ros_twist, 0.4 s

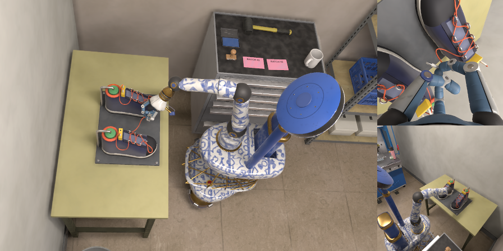R 569 21 174, 50 41 -76, 65 40 65, 14, tips 0 28 102, 8 1 135, -8 1 135. Base. Camera 627 930 1962, -14 -44 -89, -99 -2 17

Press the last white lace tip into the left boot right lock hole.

twist: {linear: {x: 0.096, y: 0.076, z: 0.164}, angular: {x: 0.49, y: -0.73, z: 0.08}}
gripper: {position: 0.000}
thumb: {thumb_x: 0.000, thumb_y: 0.000, thumb_z: 0.000}
index: {index_x: 0.000, index_y: 0.000, index_z: 0.000}
middle: {middle_x: 0.000, middle_y: 0.000, middle_z: 0.000}
cmd_vel: {linear: {x: 0.000, y: 0.000}, angular: {z: 0.000}}
